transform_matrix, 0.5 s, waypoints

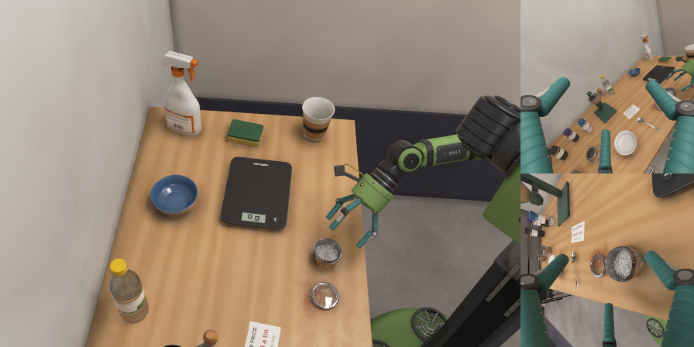R 247 -356 95, 80 -3 -60, -33 -86 -40, 102. L 453 53 474, 16 -98 -10, -99 -16 2, 102. Camera 838 -26 1120, -43 -44 -79, -75 67 4
right matrix: 0.504 -0.326 0.800 0.247 -0.514 -0.857 -0.026 -0.356 0.694 -0.398 -0.600 0.095; gripper: 0.102
left matrix: 0.039 -0.987 0.157 0.453 -0.096 -0.160 -0.982 0.053 0.995 0.023 -0.101 0.474; gripper: 0.102

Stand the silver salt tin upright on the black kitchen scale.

right matrix: 0.505 -0.327 0.799 0.296 -0.515 -0.857 -0.025 -0.356 0.693 -0.399 -0.601 0.044
left matrix: 0.039 -0.987 0.157 0.453 -0.097 -0.160 -0.982 0.053 0.995 0.023 -0.102 0.474
